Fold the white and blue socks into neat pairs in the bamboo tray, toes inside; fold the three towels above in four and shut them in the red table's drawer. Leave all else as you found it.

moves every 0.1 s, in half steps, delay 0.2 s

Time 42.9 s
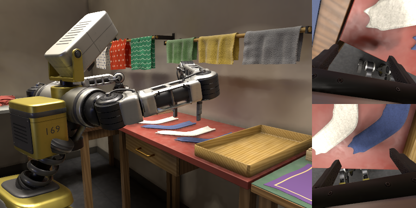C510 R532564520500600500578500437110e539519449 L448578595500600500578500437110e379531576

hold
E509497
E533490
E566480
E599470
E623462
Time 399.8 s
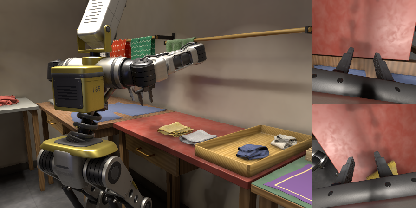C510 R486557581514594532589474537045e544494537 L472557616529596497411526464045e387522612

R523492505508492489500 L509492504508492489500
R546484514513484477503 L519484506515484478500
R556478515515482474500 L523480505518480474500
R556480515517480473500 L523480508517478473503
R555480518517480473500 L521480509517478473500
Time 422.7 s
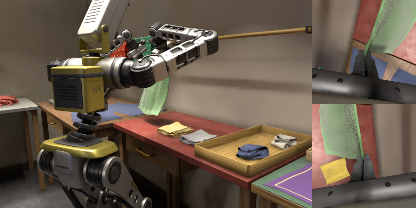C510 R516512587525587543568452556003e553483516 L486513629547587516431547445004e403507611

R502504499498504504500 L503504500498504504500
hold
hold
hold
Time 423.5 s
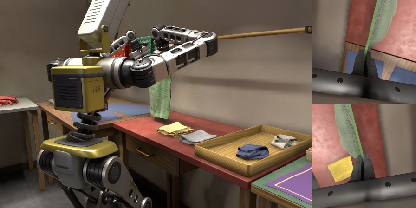C510 R517515588522590538574459553003e553484517 L487515629543590509426541447004e405506610

hold
hold
hold
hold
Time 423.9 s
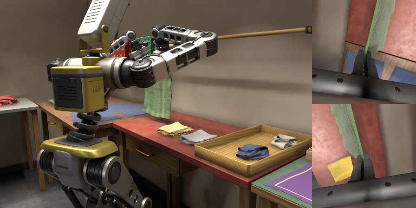C510 R517515588522590538574459553003e553484517 L487515629543590509426541447004e405506611

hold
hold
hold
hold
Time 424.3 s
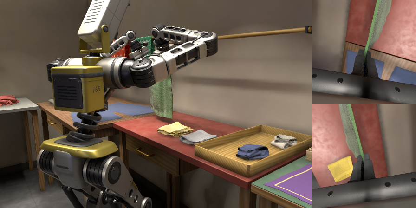C510 R517515588522590538574459553003e553484517 L487515629543590509426541447004e405506611

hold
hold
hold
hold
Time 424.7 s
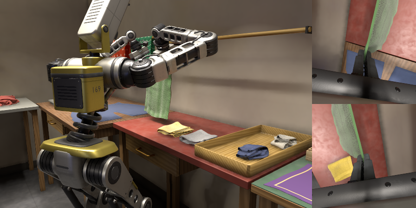C510 R517515588522590538574459553003e553484517 L487515629543590509426541447004e405506611

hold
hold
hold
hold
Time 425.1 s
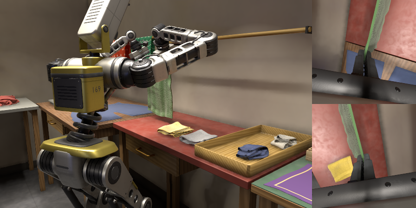C510 R517515588522590538574459553003e553484517 L487515629543590509426541447004e405506611

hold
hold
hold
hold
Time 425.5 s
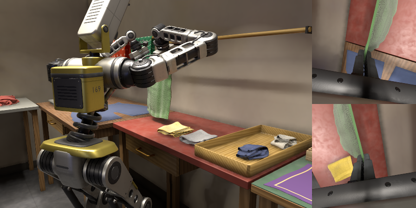C510 R517515588522590538574459553003e553484517 L487515629543590509426541447004e405506611

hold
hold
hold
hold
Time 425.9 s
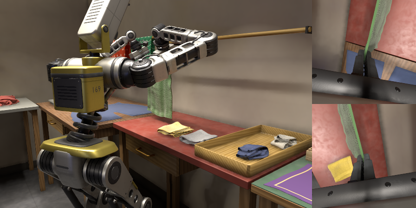C510 R517515588522590538574459553003e553484517 L487515629543590509426541447004e405506611

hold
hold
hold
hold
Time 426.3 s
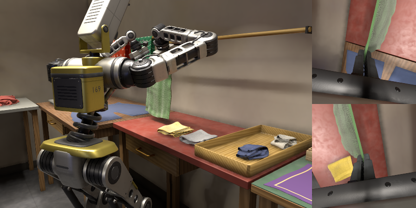C510 R517515588522590538574459553003e553484517 L487515629543590509426541447004e405506611

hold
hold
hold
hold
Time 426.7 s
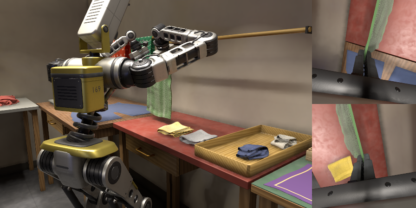C510 R517515588522590538574459553003e553484517 L487515629543590509426541447004e405506611

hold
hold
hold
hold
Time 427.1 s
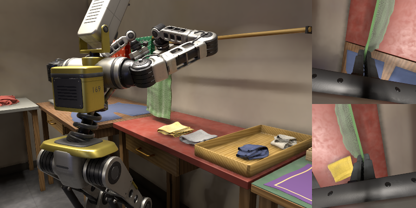C510 R517515588522590538574459553003e553484517 L487515629543590509426541447004e405506611

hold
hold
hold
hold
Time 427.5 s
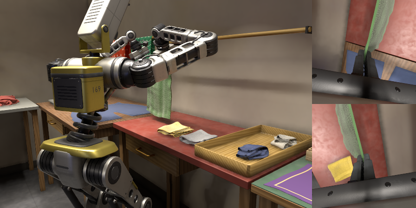C510 R517515588522590538574459553003e553484517 L487515629543590509426541447004e405506611

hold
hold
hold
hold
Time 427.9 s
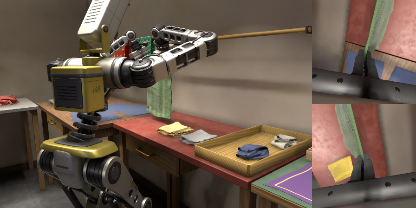C510 R517515588522590538574459553003e553484517 L487515629543590509426541447004e405506611

R500502500498500501500 L498502501
R496516498496500505500 L496516498496500505500
R491530494493500510500 L491530494494500509500
R491536492491500512500 L490536493491500512500
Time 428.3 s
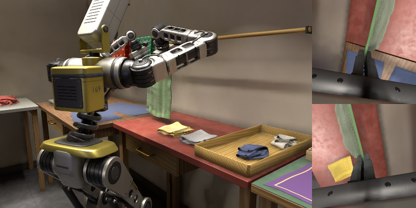C510 R517515588522590537574460554003e553485517 L486515629542590509425540447004e405507611

R488536491491500512500 L488536491491500512500
R482534486494500509500 L482534486494500509500
R475530481495500506500 L474530482495500506500
R471526479496500505500 L470528480496500505500e469514506
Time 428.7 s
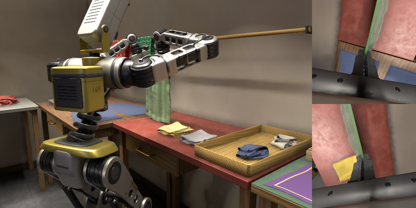C510 R514523586515594532577469556003e554489517 L484523628535594504423531445004e405510611

R470526480496500505500 L471528479496500505500e466506506
R470528477495500506500 L471528479496500505500e464504505
R470530477495500506500 L470528477495500506500e470510503
R471532479496500505500 L470532477495500506500e474516502
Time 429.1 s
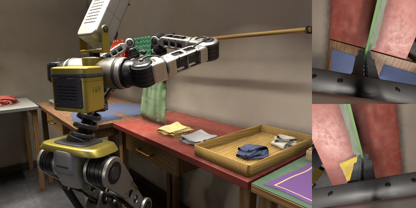C510 R508529582511595530578473556003e555490518 L478529623531595502422527444004e398512612

R471534479496500505500 L471534479496500505500e468520502
R471536479496500505500 L470536480495500504500
R470536480496500505500e498504507 L470536480495500504500
R469536479496500505500e497504510 L471534479496500505500
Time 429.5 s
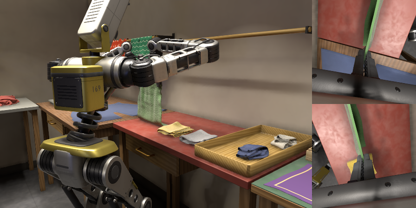C510 R502536577508596527579478557003e555493519 L472536619528596499421522443004e391516612

R470536477496500505500 L471536479496500505500
R471536479496500505500 L471536479496500505500
R471536479496500505500 L471536479496500505500
R471536479496500505500 L471536479496500505500
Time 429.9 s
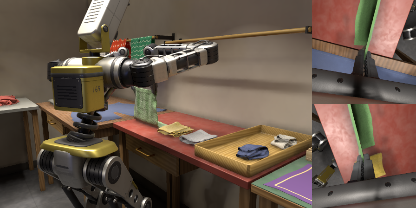C510 R496544572504597525580482557003e554494521 L465544614525597497420519443004e385521612

R471536479496500505500 L470536480496500505500
R470536477495500504500 L470536480496500505500
R471536479496500505500 L470536480496500505500
R471536479496500505500 L471536479496500505500
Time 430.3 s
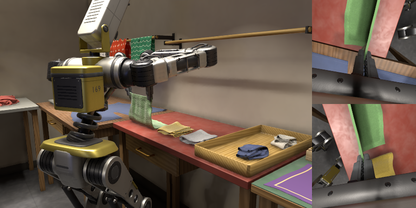C510 R489552568501597523580485558003e553498525 L459552610522597494420514442004e379525611

R473534481496500505500 L474534479
R482520486 L483520488497500502500
R494506495 L492508496
hold
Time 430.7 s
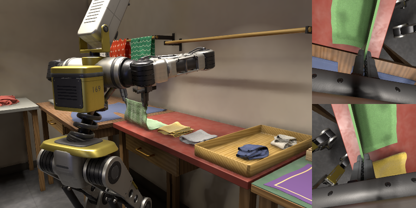C510 R483559564498598520581489558003e552501528 L453559606519598493419511442004e375528609

L500500500
R500500500
hold
hold
